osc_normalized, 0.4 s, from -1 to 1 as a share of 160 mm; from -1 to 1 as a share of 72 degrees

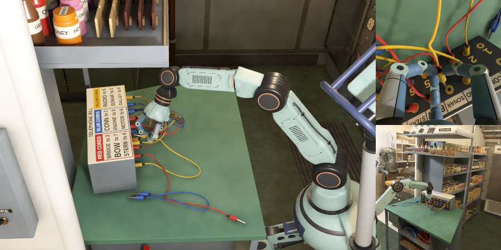R 626 -126 79, 38 30 -88, 58 66 48, 7, tips 0 -10 131, 9 11 134, -10 -3 130. Base. Camera 534 1001 1112, -4 -76 -65, -100 4 2

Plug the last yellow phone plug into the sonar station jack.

[0.008, 0.010, 0.001, -0.001, -0.010, 0.025, 1.00, 0.000, 0.000, 0.000, 0.000, 0.000, 0.000, 0.000, 0.000, 0.000, 0.000, 0.000, 0.000]
